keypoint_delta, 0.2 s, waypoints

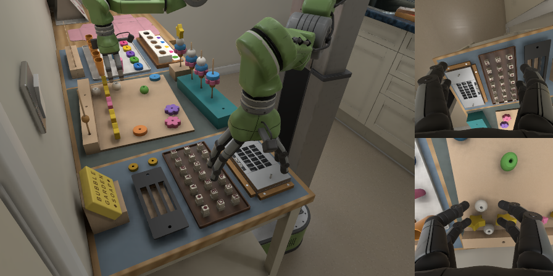R -328 502 972, 3 100 -1, 35 -2 -94, 51, tips 19 -33 147, 18 34 147, -18 34 147, -18 -34 147. L 94 429 432, 0 100 0, -99 0 -16, 126, tips 18 74 147, 18 -74 147, -18 -74 147, -18 74 147. Base. Camera 576, 1 64 77, 100 -2 0

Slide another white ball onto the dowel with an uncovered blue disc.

R497502500494499504500500496t500500500i500501500m500501500r500500500 L500500500 B500500500
